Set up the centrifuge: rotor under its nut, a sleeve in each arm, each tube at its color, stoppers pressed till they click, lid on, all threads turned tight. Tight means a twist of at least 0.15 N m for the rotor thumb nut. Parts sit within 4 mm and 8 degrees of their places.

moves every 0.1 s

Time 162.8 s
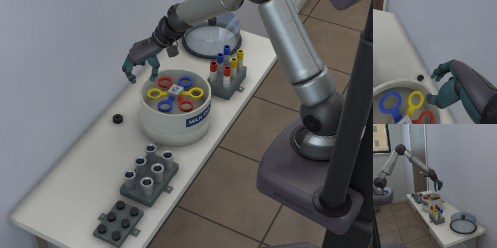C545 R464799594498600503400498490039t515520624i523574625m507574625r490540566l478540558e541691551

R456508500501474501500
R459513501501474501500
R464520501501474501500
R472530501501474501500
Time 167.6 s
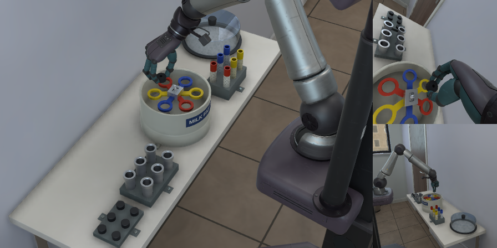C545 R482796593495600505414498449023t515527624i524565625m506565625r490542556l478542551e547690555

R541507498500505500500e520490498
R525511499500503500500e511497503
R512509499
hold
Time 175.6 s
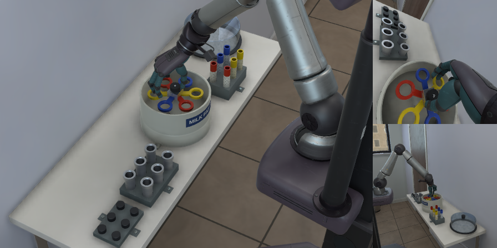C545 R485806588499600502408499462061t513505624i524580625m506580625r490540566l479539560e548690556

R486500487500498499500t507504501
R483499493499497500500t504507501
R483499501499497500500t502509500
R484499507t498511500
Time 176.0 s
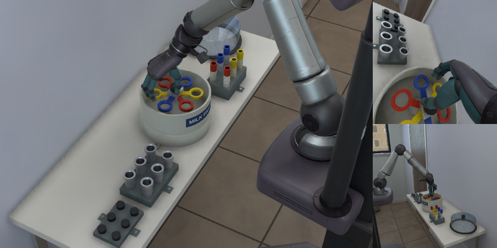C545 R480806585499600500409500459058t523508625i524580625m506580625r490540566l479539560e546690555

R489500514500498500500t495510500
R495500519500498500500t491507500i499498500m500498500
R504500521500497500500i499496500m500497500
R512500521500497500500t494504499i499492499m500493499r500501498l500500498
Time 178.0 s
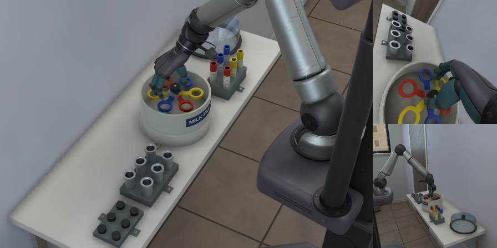C545 R486806587500600500411500454056t515508625i524579625m506580625r490540566l479539560e548690556

R479499490
R479499498500499500500t499507500
R480499506t496510499
R486500514500499500500t492511499
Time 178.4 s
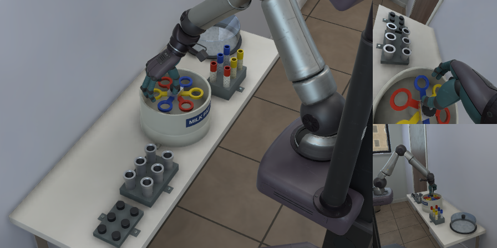C545 R480806585500600500411500454052t523514624i524580625m506581625r490540566l479539560e545691556

R492500520i500498500m500498500
R502500522t492502500i500496500m500496499r500500499
R511500521t496505500i500492500m500492499r500500497l500500497
R519500517t499510499i499489499m500490498l501500497
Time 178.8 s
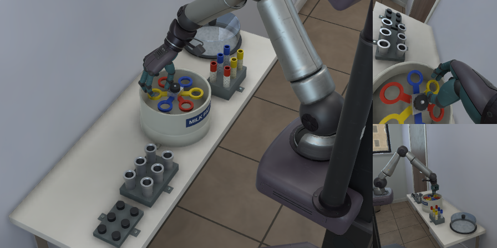C545 R479806591500600500412500453032t516527623i524574625m506574624r490540564l478539558e543694558

R524500511t500506499m500492499r500500497
R529500505t499487502i500502500m500502501r500500502l500500502e514495504
R532500502t499478504l500500502
R529500501t501471505
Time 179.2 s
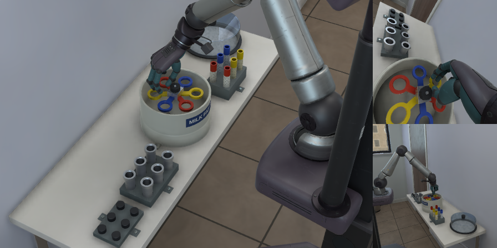C545 R484805592499600500412500453016t509543618i523573625m506574625r491540565l479539559e546692559

R524501501t503465506l500500501
Rt508459507
Rt512459505
Rt509487501
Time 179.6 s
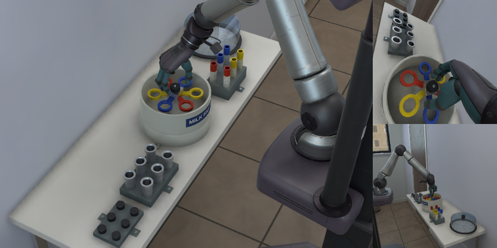C545 R490806592500600500412500453057t515502624i523574625m506574625r490540566l479539559e549691559

Rt502510500
Rt499516500
Rt498513499
R501498500
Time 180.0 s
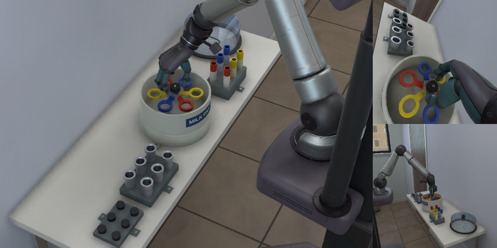C545 R490806593500600500412500453042t515517624i523574625m506574625r490540566l479539559e548691559

Rt500503500
hold
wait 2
Rt500505500i500496500m500495500
hold
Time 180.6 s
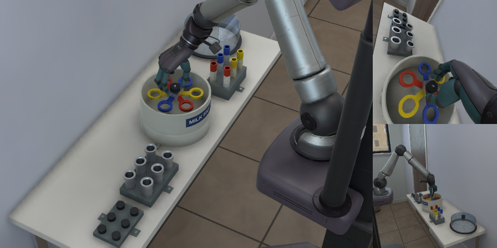C545 R489805593500600500412500453038t515520624i523573625m506573625r490540566l479539559e548691559

Rt500505500i500496500m500495500
Rt500504500i500496500m500495500
Rt500504500i500496500m500495500
Rt500499500i500496500m500495500
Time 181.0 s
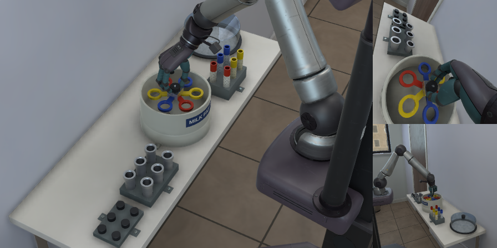C545 R489805593500600500412500453027t515525625i523567625m506567625r490540566l479539559e548691559

Rt500499500i500496500m500501500
Ri500496501m500501500
Rt500502500i500501500m500499500
Rt501511498i500497499m500494499r500500499l500500499
Rt501516496i499494497m500492497r500500497l501500497
R502500500t501513496i499494498
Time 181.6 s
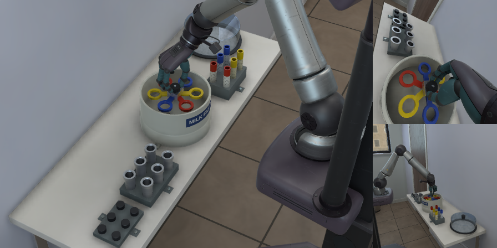C545 R489805593500600500412500453024t515526624i524565625m507565626r491540564l479539558e548691559

Rt501515496i499493498m499492497r500500497l501501497
Rt501517495i499492498m499491496r500500497
Rl500500498
Rr500500497l500500498
Rl500500498
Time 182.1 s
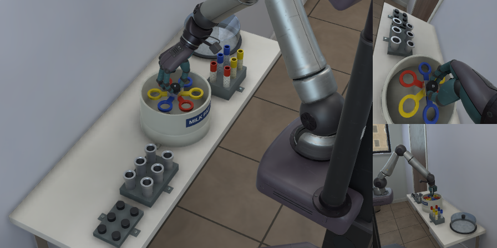C545 R490806593500600500412500453023t515527624i524565625m506565625r491540560l479540554e548691559

Rt501518495m500490496r499501497l500501498
R501500500500504500500i499491498l500501498
R501500500500511500500i499491497
R501500500500518500500t501519494m500489496r500501499l500501499
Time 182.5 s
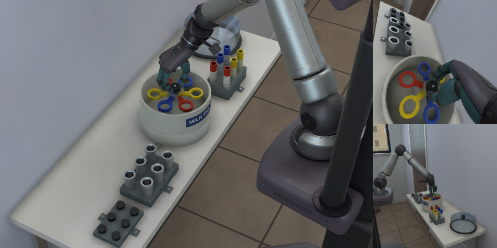C545 R490806593500600500409500458023t515527624i524564625m506565625r490541557l478541552e549691558

R502500500500523500500t502520494i498491497l500501499
R502499500500525500500r500501499
R501499500500525500500t505522493i498491497m499488495r500501499
R501499501500521500500t507524493i498490497m499486495r500502499
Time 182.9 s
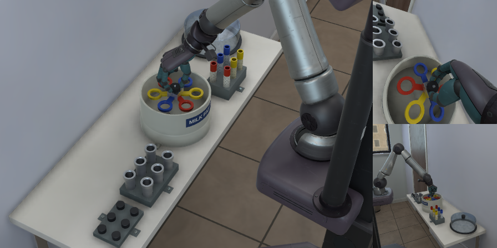C545 R490806592500600499402500483022t510528623i524563624m506566625r490542556l478542551e550688555

hold
Rt511524492m499486494
R501500502501503500500
hold
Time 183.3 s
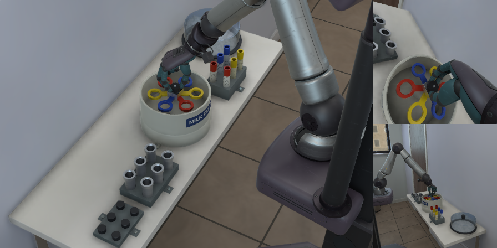C545 R490806592500600499400500491022t511528624i524563625m506565625r490543556l478542551e551687553

hold
R501499501t511523492
R501499501500504500500
R501499501500511500500
R501499501500514500500t512524492i497489496
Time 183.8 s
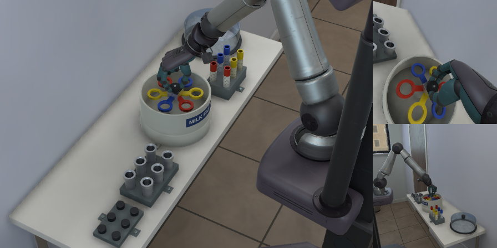C545 R490806592500600499400500494022t511528624i525563625m506565625r490543556l478542551e551687552

R501499501500512500500
hold
Rt515524492i497490497
hold
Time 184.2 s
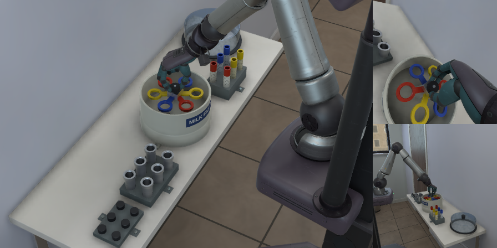C545 R490806592500600499400500503022t509528623i524563625m506565625r490543556l478542551e551686551

Rt517524492
hold
Rt509513497i498495498m500493497
R501498502t499500500i500499500m500499500
R501494501501501500500t500498500i500502500m500502500
R501488501501500500500t501496500i500504500m500504500
R499480494501498500500t503491500i500510500m500510500r500499502l500499501
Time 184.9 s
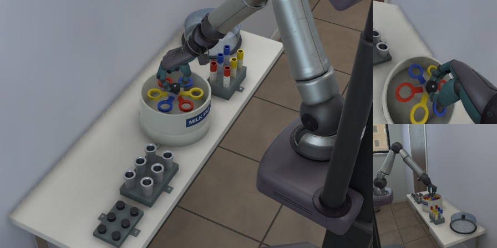C545 R490805593500600500400500504027t509525624i525566625m507568625r490543556l478542551e552685550

R494475482500494501500t504492500i499511500m500508500r500496503l501498505
R489478466500491500500t504495501i499507501m500504500r500499505l500499503
R484488453500488500500t503499501r500499503l501498503e506491483
R480498443500487500500t502500500r500501505l501498503
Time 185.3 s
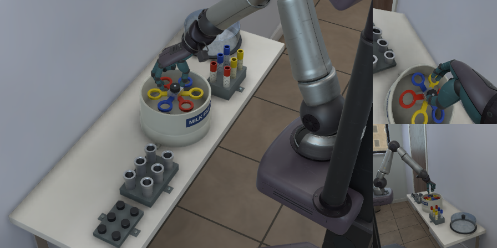C545 R487798585500600500400500496043t513518624i524576626m507575625r490541560l478540555e554682544

R478506438500487500500
R478510436500486500500l500500502
R478512436500486500500t501500500r500500502l500500502
R479517439499486500500
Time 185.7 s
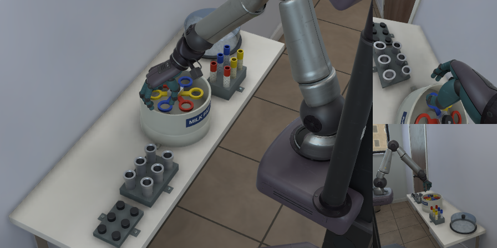C545 R479801565500600500402500481043t514518624i524576626m507575625r490541564l479539558e552682541

R481524443499487500500
R484532453499488500500r500499501l500501501
R489536466500489501500
R494533479500491501500e480519524
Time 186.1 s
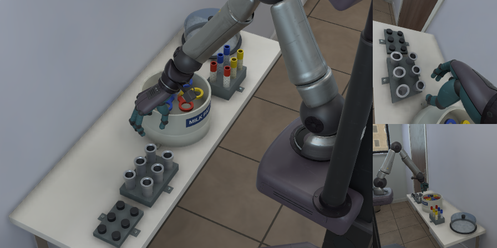C545 R474809549501600500405501468043t515518624i524576626m507575625r490540566l479539560e545685543

R498526489500493501500
R500517496
hold
hold
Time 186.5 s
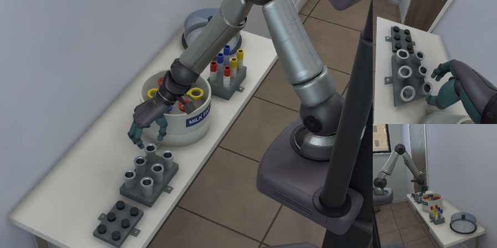C545 R473817547500600500407500463043t515518624i524576626m507575625r490540566l479539560e541690548

hold
hold
R501504500
R501508500
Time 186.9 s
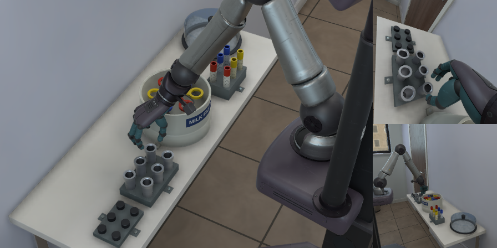C545 R473817547500600500407500462043t515518624i524576626m507575625r490540566l479539560e541690549

R501514500
R501517500
R501515500
R501511500t500504500i500493499m500495500
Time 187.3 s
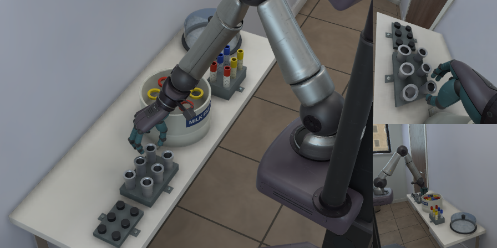C545 R473822547500600500407500462042t515518624i524575626m507575625r490540566l479539560e539693552

R501508500
R502506500t500504500i500494500m500495500
Rt500504500i500496500m500495500
R501502500i500496500m500495500
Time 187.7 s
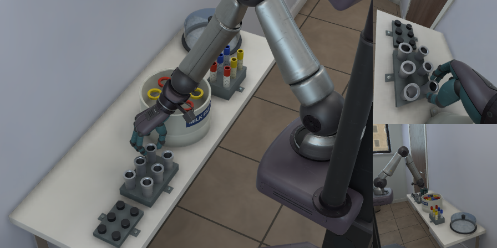C545 R473824547500600500407500462031t515523624i524568625m507568625r490540566l479539560e538695554

Rt500500501i500495500m500495500
R501500500t500503500i499499500m500499500
Rt501511498i499497499m500497498r500500498l500500498
Rt502518495i499495498m499494497r500500497
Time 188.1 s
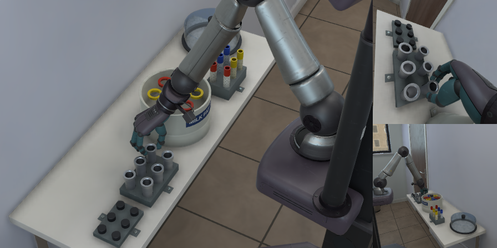C545 R473824547500600500407500462028t515524624i524566625m507567625r490540565l479539559e538695554

R501498500i499493498m499492497l501500497
R501491500t501517496i499491498m499490497r500500497
R501480500500499500500i499490498m500490497r500500497l501501498
R501462500500497500500l500500498
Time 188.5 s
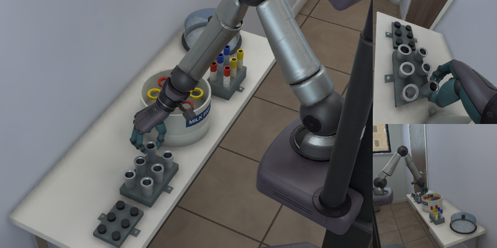C545 R473821547500600500407500462027t515524624i524565625m506566625r491540561l479540556e539693553

R502445501500494500500i499492498m500491497r500500497l500500498
R503433503500491500500
R506428506500489500500m500492497r499500497l500501498
R511433513500488499500
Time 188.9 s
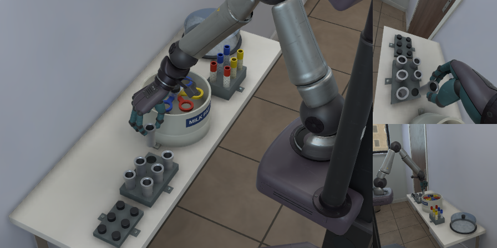C545 R473801548499600500411499454027t515524624i524565625m506566625r490540558l479540553e547684541

R517442520500488499500
R525459532500488499500r500501499l500501498
R532474543500489500500
R538486553500488500500e510501518
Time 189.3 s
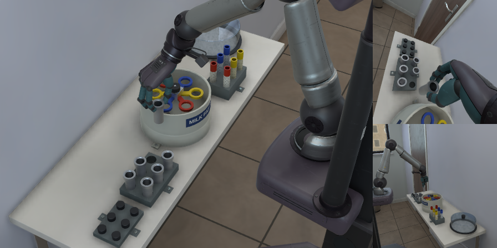C545 R480788558500600500418500443027t515524624i524565625m507566625r490541557l478541551e555680537

R542491558500487500500r500502499
R544493561500487500500
R545493561500487500500
R545493561500487500500
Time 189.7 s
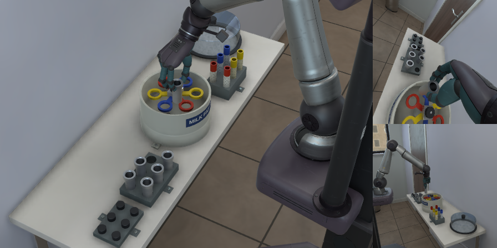C545 R493786576500600500427500432027t515524624i524565625m507566625r490543556l478541551e557681544

R543496558500487499500
R536506549500488499500
R527518536500490499500
R517523522500493500500
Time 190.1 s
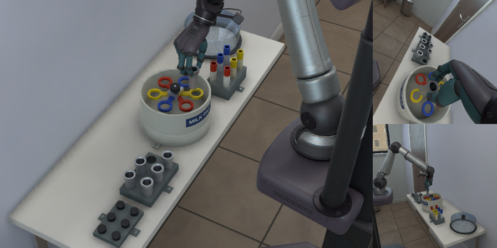C545 R504789591500600500436500423027t515524624i524565625m507566625r490543556l478541551e555685553

R510521511500495500500
R504513504
R502507500
hold
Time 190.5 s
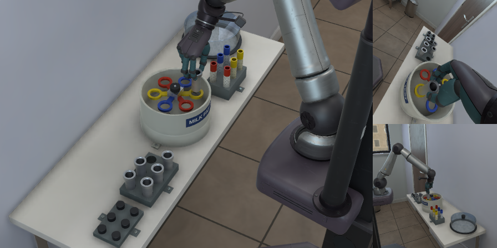C545 R505793593500600500439500421027t515524624i524565625m507566625r490543556l478541551e554688557

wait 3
R501499500
hold
R501501499
R501503498499500501500
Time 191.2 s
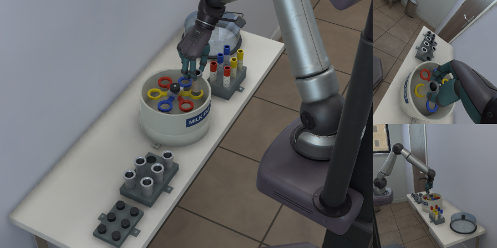C545 R505793593500600500438500421027t515524624i524565625m507566625r490543556l478541551e553688557

R500504498
R500504499
R501505500
R501507500
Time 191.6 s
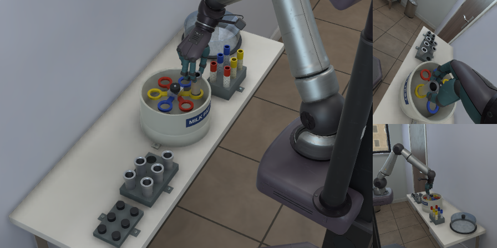C545 R505795593499600499439499421027t515524624i524565625m507566625r490543556l478541551e553689558

R501513499e499505508
R501520499
R501529499
R501535499
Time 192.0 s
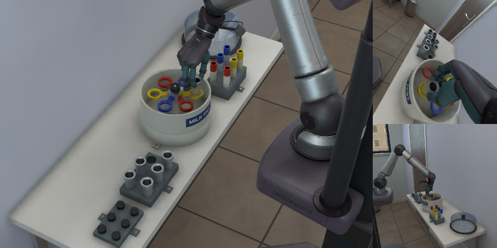C545 R505802593499600499438499421027t515524624i524565625m507566625r490543556l478541551e552691561

R500533499
R501526499
R501515499
hold
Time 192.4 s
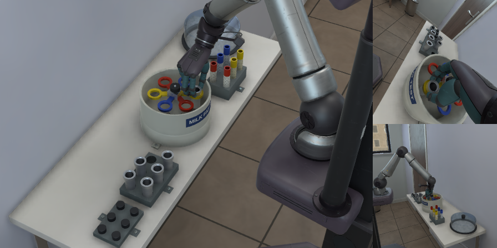C545 R505809593499600499438499421027t515524624i524565625m507566625r490543556l478541551e550695565

hold
hold
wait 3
Rt500518496
hold
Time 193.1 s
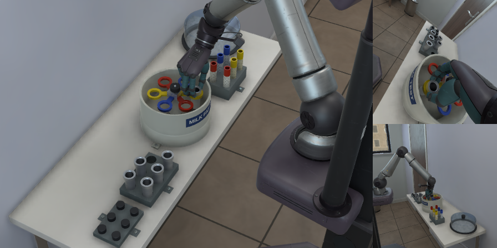C545 R505809593499600499438498421027t515524624i524565625m507566625r490543556l478541551e549695565

hold
hold
hold
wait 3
Rt502518495m499492498
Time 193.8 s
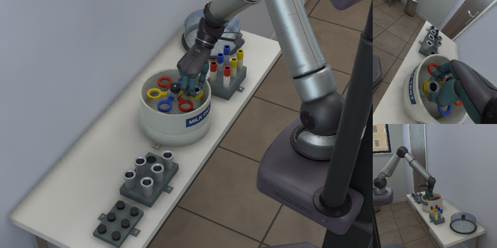C545 R505809593499600499438498421027t514524624i524565625m507566625r490543556l478541551e549695565

hold
hold
hold
R501500500t502515496i499494498m500493498
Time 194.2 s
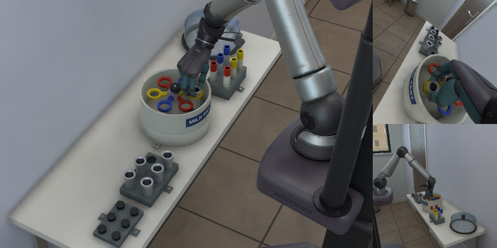C545 R505809593499600499438498421027t514524624i524565625m506567625r490543556l478541551e549695565

R501498500t501506499i500497499m500497499
R501491500t500499500i500501500m500501500
R501483498t500497500i500503500m500503500
R497476489500503500500t500496500i500505500m500505500
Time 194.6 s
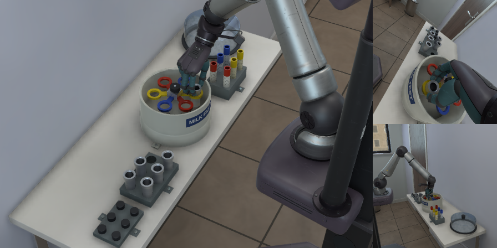C545 R505807593499600499438499421032t514521624i524567625m506569625r490543556l478541551e550694564

R493474477500506500500t500494500i500509500m500508500r500500503l500500502
R485480459500510500500t501497500m500506500r500499504l500499503
R480489445500513500500r500497504l501498506e509478466
R475498434500515500500r500498505e508480465
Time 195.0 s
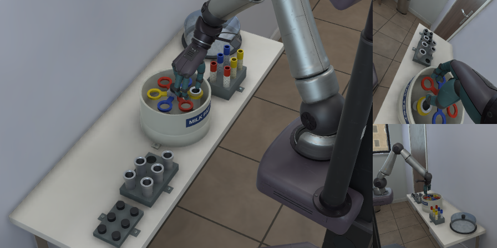C545 R500801580499600499431499428043t515518624i524575625m506576625r490540561l479540556e552687555

R474502430500516499500r500499505l500500503e507483466
R474504428500517499500r500501503l500500502
R475506428500517500500r500500502l500500502
R475511430500516500500r500500502
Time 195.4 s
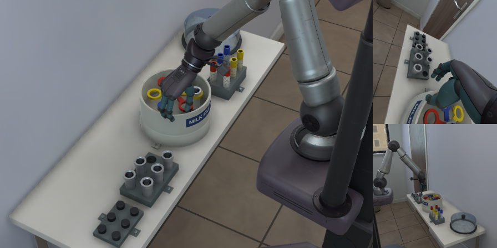C545 R492803558500600499419500442043t515518624i524576625m506576625r490540565l478540559e554682545

R477518434500516500500
R482527447500514500500
R488534461500513500500
R494533477500510500500
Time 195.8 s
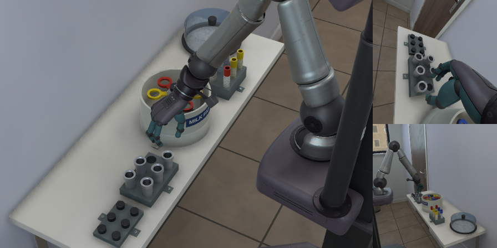C545 R485811542500600499411500455043t515518624i524576625m506576625r490540566l478540559e551683541

R498526489500507500500
R501516496
hold
hold
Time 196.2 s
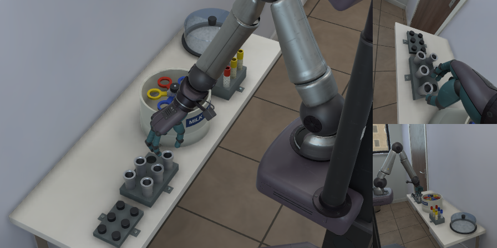C545 R485817540500600499409500459043t515518624i524576625m506576625r490540566l478540559e546686545

R501500500
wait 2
R501503500
R501508500e495506509
R501514500e491509513
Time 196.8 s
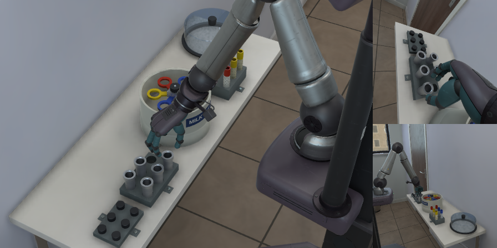C545 R485818540500600499409500459043t515518624i524576625m506576625r490540566l478540559e546687546

R501517500e489511515
R501515500
R501511500t500505500i500495500m500495500
R501508500
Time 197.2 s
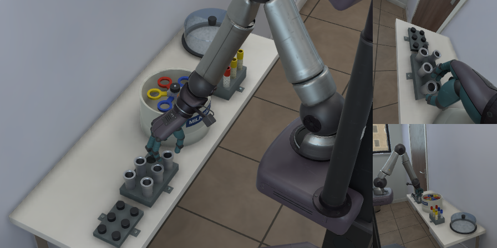C545 R485822540500600499409500459041t515519624i524575625m506575625r490540566l478540559e543690550

R501506500t500505500i500495500m500495500
Rt500504500i500495500m500495500
Rt500504500i500495500m500495500
Rt500501500i500495500m500498500
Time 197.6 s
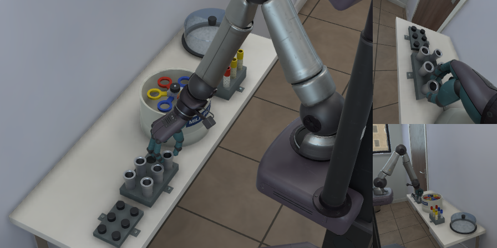C545 R485824540500600499409500459030t515523625i524568626m506568626r490540566l478540559e541691551

Rt500503499i499499499
Rt501510498i499497499m500496498r500500498l501500499
Rt501517496i499494498m500493497r500500497l501500497
R501499500t501518496i499492498m500492497r500500497
